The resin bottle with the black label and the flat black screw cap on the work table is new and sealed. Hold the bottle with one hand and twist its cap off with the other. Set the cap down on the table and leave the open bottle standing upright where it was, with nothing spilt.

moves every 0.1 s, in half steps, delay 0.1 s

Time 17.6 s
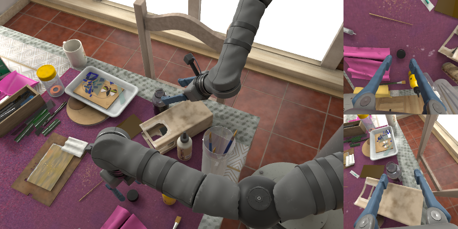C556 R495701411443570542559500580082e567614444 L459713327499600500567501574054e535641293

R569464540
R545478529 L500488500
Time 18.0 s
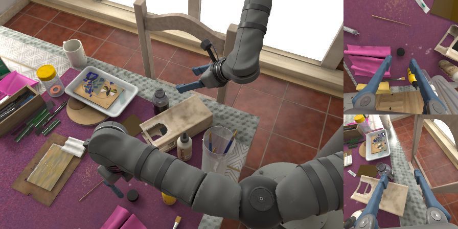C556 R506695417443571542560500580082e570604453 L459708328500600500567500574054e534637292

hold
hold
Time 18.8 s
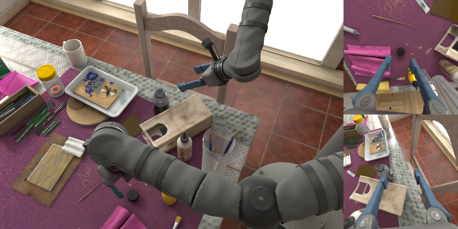C556 R506695417444571543560500580082e571604454 L459708327500600500567500574054e534637292

hold
hold
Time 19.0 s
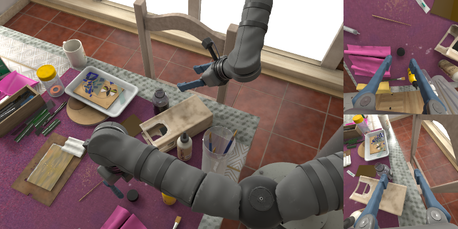C556 R506695417444571543560500580082e571604454 L459708327500600500567500574054e534637292

done
